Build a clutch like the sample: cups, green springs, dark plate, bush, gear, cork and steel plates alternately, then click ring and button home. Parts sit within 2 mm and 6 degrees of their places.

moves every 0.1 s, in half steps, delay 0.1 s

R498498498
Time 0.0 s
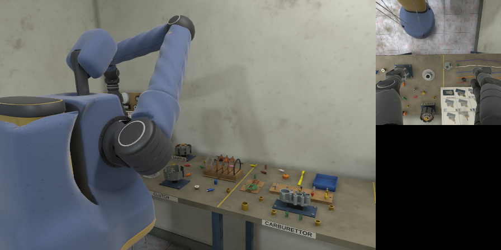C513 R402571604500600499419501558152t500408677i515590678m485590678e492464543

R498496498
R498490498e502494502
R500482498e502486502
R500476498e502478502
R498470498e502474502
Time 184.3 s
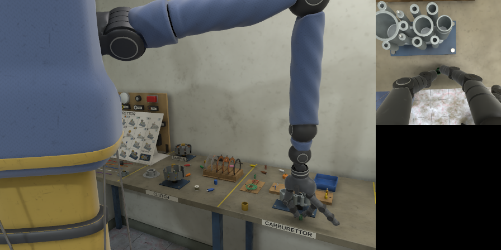C513 R601646493509599512580499441060t500486677i515512678m485626655e585451465

R496434500
R486414506502502500500e481438452
R470414521502504500500e481446454
R447440541502508500500e488470476
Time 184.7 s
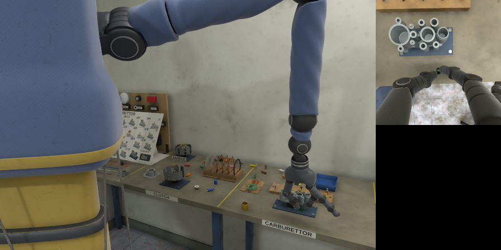C513 R600634493510599512580500440060t500486677i515512678m485626655e582441458

R427472559502514500500
R417490567504516498500
R415492568504514498500e510522516
R415490566504514498500e510530514
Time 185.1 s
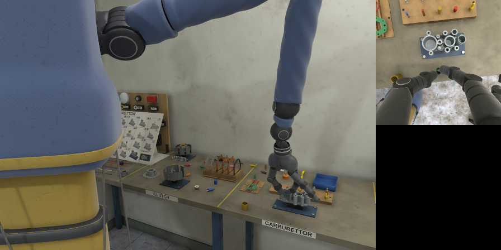C513 R586626504512598513574500433060t500486677i515512678m485626655e581437455

R415488566504514498500e512532520
R415490564502514500500e513536530
R413490564502514500500e515538536
R413492564504514498500e515542542
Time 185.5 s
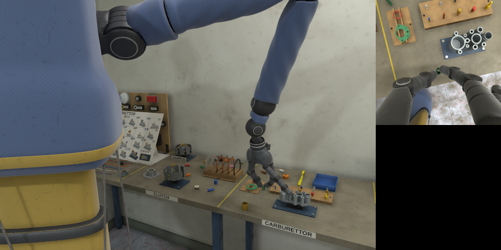C513 R568624519515598514567501426060t500486677i515512678m485626655e583443459

R415490566504514498500e515546548
R417490565502514498500e513556554
R415490566504514498500
R415490564504514498500
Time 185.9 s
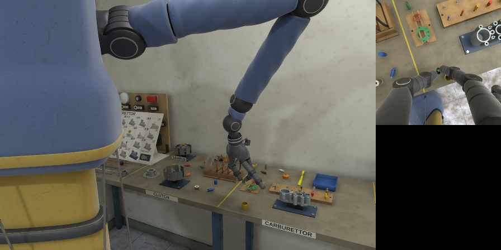C513 R550622533518597515558502419060t500486677i515512678m485626655e586453469

R415488564504516498500
R413490564502516498500
R413490566502514498500
R413490566502514498500
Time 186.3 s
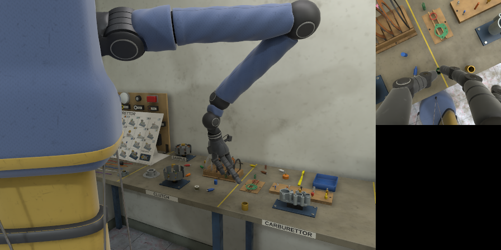C513 R532620547520597515549503413060t500486677i515512678m485626655e587468486

R415490564502516498500
R413490564502516496500e472580626
R413490562502514496500e464576633
R415490560502514496500e456570633
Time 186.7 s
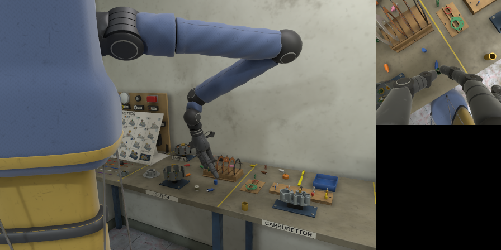C513 R513618561523596515539505408060t500486677i515512678m485626655e583487512

R419490561504514496500e448564629
R435488547502512498500e452522609
R456494527500508498500e465494583
R468494521502506498500e471484565
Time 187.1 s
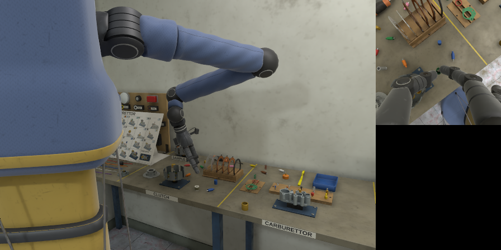C513 R497617573526596514530506405060t500486677i515512678m485626655e573498539

R470496517500506498500e473482562
R470494519500504498500e473478560
R466492523500504498500e469478561
R447492537502508498500e448476587
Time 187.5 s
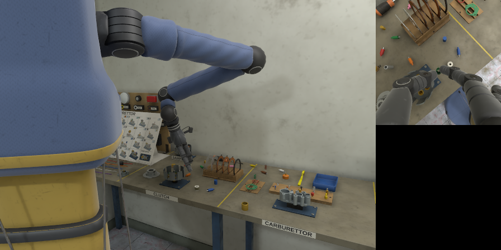C513 R491616578527595514527507404060t500486677i515512678m485626655e565494555

R431492551502512498500e426468611
R423504555502514498500e408462620
R429522551502512498500e406468606
R455538533502508498500e431484571
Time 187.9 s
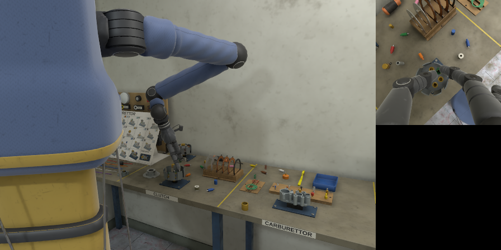C513 R478616588529595513519508402060t500486677i515512678m485626655e548488578

R482546510e467496533
R498532498e494500508
Re504498498
R498498496
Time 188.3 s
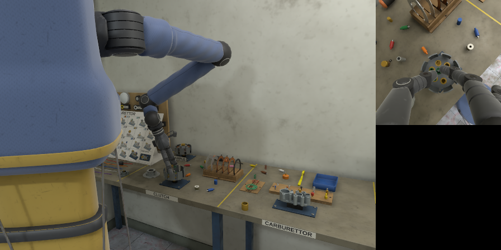C513 R473625593531594513515509402060t500486677i515512678m485626655e536486590

hold
hold
hold
hold
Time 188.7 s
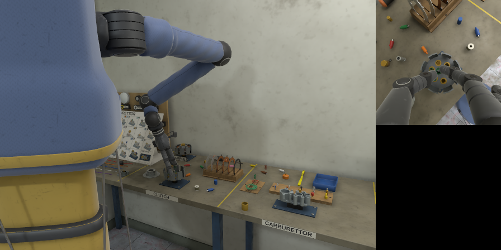C513 R473625593531594513515509402060t500486677i515512678m485626655e536486590

R498498496
hold
hold
R514502504
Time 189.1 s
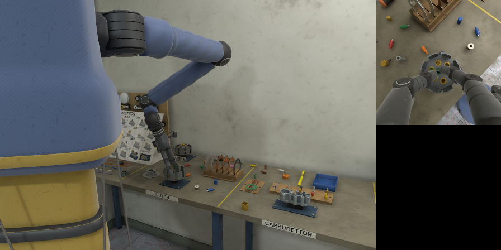C513 R473625593531594513515509402060t500486677i515512678m485626655e536486590

R530508511
R528518508
R516524502
R504526500
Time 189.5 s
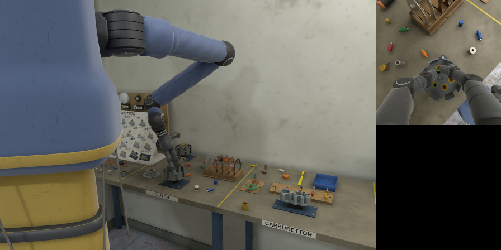C513 R477628595531594513515508402060t500486677i515512678m485626655e540487586

R498524500
R496518500
R498512498
R498506496
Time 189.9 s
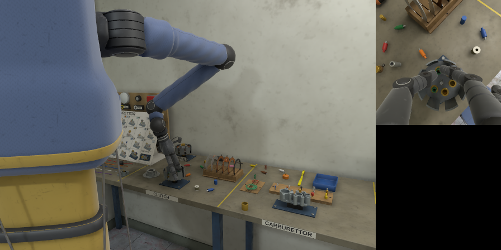C513 R478634595531594513515508402060t500486677i515512678m485626655e540490586

R498504496
R498502498
hold
R496500498
